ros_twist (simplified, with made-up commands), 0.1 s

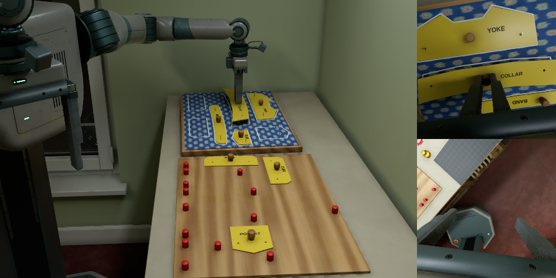R 433 -302 331, 0 0 -100, -38 -93 0, 128. L 228 788 62, 0 0 -100, 56 -83 0, 17. Base. Camera 982 -707 677, -46 78 -42, 86 50 -2

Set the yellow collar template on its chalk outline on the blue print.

right_twist: {linear: {x: 0.000, y: 0.000, z: 0.000}, angular: {x: 0.00, y: 0.00, z: 0.00}}
right_gripper: {position: 0.128}
left_twist: {linear: {x: -0.002, y: 0.001, z: -0.040}, angular: {x: 0.00, y: 0.00, z: 0.00}}
left_gripper: {position: 0.000}
cmd_vel: {linear: {x: 0.000, y: 0.000}, angular: {z: 0.00}}
